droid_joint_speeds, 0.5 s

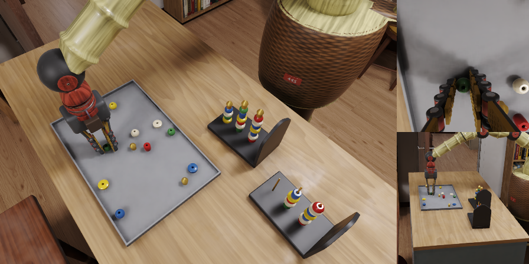R joints 25 58 20 47 0 56 -96, 743 -332 29, -1 0 -100, -94 33 1, 20. Torso joints 293. Base. Camera 920 93 668, -46 -31 -83, -55 84 0

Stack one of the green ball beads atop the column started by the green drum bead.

[-0.02, -0.20, 0.01, 0.13, 0.00, 0.07, 0.02, 0.86, 0.000, 0.000, 0.000, 0.000]
